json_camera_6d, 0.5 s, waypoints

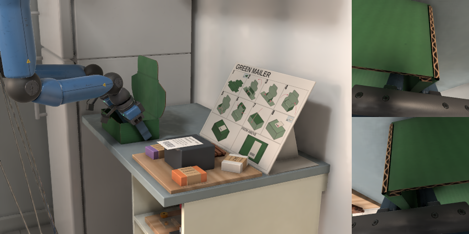R -111 61 1593, 46 78 43, -44 -22 87, 30. L -206 6 1785, 47 75 46, -43 -26 86, 24. Base. Camera 1350, 0 -96 -27
{"right": {"position": [-0.111, 0.061, 1.593], "rotation": [-0.772, 0.590, -0.237, -0.436, -0.222, 0.872], "gripper": 0.030}, "left": {"position": [-0.206, 0.006, 1.785], "rotation": [-0.770, 0.605, -0.202, -0.432, -0.262, 0.863], "gripper": 0.024}, "base": [0.000, 0.000, 0.000]}

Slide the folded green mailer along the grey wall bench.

{"right": {"position": [-0.111, 0.032, 1.585], "rotation": [-0.771, 0.586, -0.250, -0.445, -0.215, 0.869], "gripper": 0.030}, "left": {"position": [-0.206, -0.023, 1.777], "rotation": [-0.771, 0.602, -0.207, -0.433, -0.259, 0.863], "gripper": 0.030}, "base": [-0.001, 0.000, 0.000]}
